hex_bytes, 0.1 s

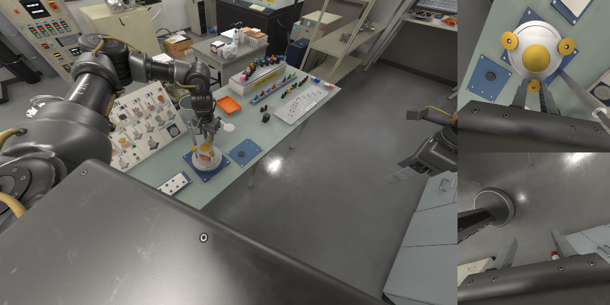R 460 368 191, 0 100 0, 80 0 60, 69. L -94 553 464, 0 100 0, -90 0 43, 24. Base. Camera 1549, 0 83 56, 100 0 0

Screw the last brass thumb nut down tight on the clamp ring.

8008008008008008005FA8007FF8007F080B913E37800800800
